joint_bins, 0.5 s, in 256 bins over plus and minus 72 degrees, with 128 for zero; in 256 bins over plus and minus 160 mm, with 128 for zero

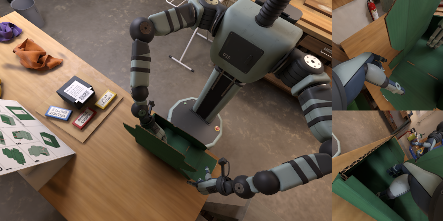R joints 94 23 49 79 15 -28 -117, 512 -60 14, 8 2 -100, -10 99 1, 75, tips 13 -5 105, 18 83 105, 3 84 105, -11 83 102. L joints 92 49 70 87 38 -13 -48, 534 187 73, -33 -43 -84, -94 22 26, 60, tips 13 10 103, 13 -88 104, 5 -37 62, -8 -33 56. Torso joints 764. Base. Camera 726 71 805, -40 -22 -89, -65 75 11

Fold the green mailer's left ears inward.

128 128 128 127 128 127 128 231 128 128 128 128 128 128 128 128 128 128 128 128 134 115 127 161 146 168 146 192 128 128 128 127 128 128 128 128 128 128 128 128 127 128 128 128
